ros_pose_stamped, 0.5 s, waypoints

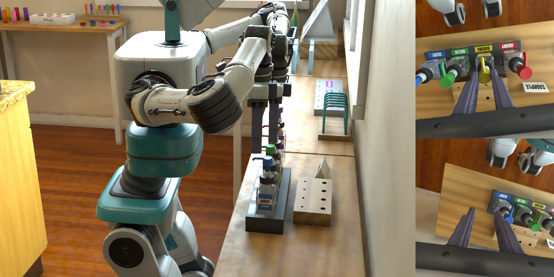R 303 -191 268, 0 0 -100, -5 100 0, 40. L 342 35 199, 0 0 -100, 5 100 0, 25. Base. Camera 350 -1473 815, -12 92 -38, 99 12 -2
right_pose: {position: {x: 0.3030, y: -0.1915, z: 0.2680}, orientation: {x: 0.024, y: -1.000, z: 0.000, w: 0.002}}
right_gripper: {position: 0.0397}
left_pose: {position: {x: 0.3420, y: 0.0349, z: 0.1994}, orientation: {x: -0.025, y: -1.000, z: 0.002, w: 0.001}}
left_gripper: {position: 0.0249}
base: {forward: 0.0000, left: 0.0000, turn_left: 0.000}

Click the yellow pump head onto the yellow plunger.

right_pose: {position: {x: 0.3029, y: -0.1911, z: 0.2686}, orientation: {x: 0.024, y: -1.000, z: 0.000, w: 0.001}}
left_pose: {position: {x: 0.3416, y: 0.0358, z: 0.2071}, orientation: {x: -0.026, y: -1.000, z: 0.000, w: 0.003}}
left_gripper: {position: 0.0399}
